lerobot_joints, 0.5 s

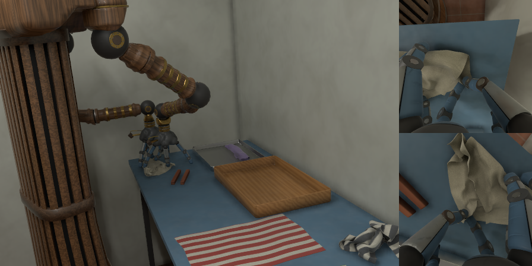R joints 5 56 -102 81 57 -75 32, 526 162 25, 0 0 -100, 60 80 0, 0, tips 0 -4 178, 120 0 176, 0 14 177, -121 0 176. L joints 82 36 -106 105 34 -93 -41, 532 310 25, 0 0 -100, -35 94 0, 0, tips 0 3 178, 116 0 177, 0 -16 177, -118 0 176. Torso joints 512. Base. Camera -579 -1548 725, 59 76 -26, 77 -63 -8
{"right_j1.pos": 4.5, "right_j2.pos": 56.3, "right_j3.pos": -101.7, "right_j4.pos": 81.3, "right_j5.pos": 57.1, "right_j6.pos": -75.4, "right_j7.pos": 31.5, "right_grip.pos": 0, "right_thumb_x.pos": 0.0, "right_thumb_y.pos": -3.8, "right_thumb_z.pos": 178.3, "right_index_x.pos": 120.2, "right_index_y.pos": 0.1, "right_index_z.pos": 175.6, "right_middle_x.pos": -0.2, "right_middle_y.pos": 14.4, "right_middle_z.pos": 176.6, "right_ring_x.pos": -120.6, "right_ring_y.pos": 0.0, "right_ring_z.pos": 175.5, "left_j1.pos": 82.3, "left_j2.pos": 36.2, "left_j3.pos": -105.8, "left_j4.pos": 104.9, "left_j5.pos": 34.3, "left_j6.pos": -92.7, "left_j7.pos": -40.6, "left_grip.pos": 0, "left_thumb_x.pos": 0.0, "left_thumb_y.pos": 2.9, "left_thumb_z.pos": 177.7, "left_index_x.pos": 116.1, "left_index_y.pos": -0.2, "left_index_z.pos": 177.0, "left_middle_x.pos": 0.2, "left_middle_y.pos": -15.7, "left_middle_z.pos": 177.5, "left_ring_x.pos": -117.8, "left_ring_y.pos": -0.4, "left_ring_z.pos": 176.3, "t1.pos": 512.3, "forward.pos": 0.0, "left.pos": 0.0, "turn_left.pos": 0.0}

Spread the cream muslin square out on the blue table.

{"right_j1.pos": 4.9, "right_j2.pos": 57.6, "right_j3.pos": -101.6, "right_j4.pos": 83.3, "right_j5.pos": 58.0, "right_j6.pos": -76.5, "right_j7.pos": 32.6, "right_grip.pos": 0, "right_thumb_x.pos": 0.0, "right_thumb_y.pos": 11.2, "right_thumb_z.pos": 169.3, "right_index_x.pos": 115.1, "right_index_y.pos": 0.1, "right_index_z.pos": 176.9, "right_middle_x.pos": -0.2, "right_middle_y.pos": -3.6, "right_middle_z.pos": 166.7, "right_ring_x.pos": -120.4, "right_ring_y.pos": 0.0, "right_ring_z.pos": 175.7, "left_j1.pos": 82.3, "left_j2.pos": 36.7, "left_j3.pos": -105.0, "left_j4.pos": 107.0, "left_j5.pos": 35.1, "left_j6.pos": -94.7, "left_j7.pos": -40.0, "left_grip.pos": 0, "left_thumb_x.pos": 0.0, "left_thumb_y.pos": -10.5, "left_thumb_z.pos": 168.7, "left_index_x.pos": 115.6, "left_index_y.pos": -0.2, "left_index_z.pos": 177.3, "left_middle_x.pos": 0.2, "left_middle_y.pos": 4.8, "left_middle_z.pos": 165.5, "left_ring_x.pos": -116.5, "left_ring_y.pos": -0.4, "left_ring_z.pos": 176.8, "t1.pos": 512.2, "forward.pos": 0.0, "left.pos": 0.2, "turn_left.pos": 0.0}
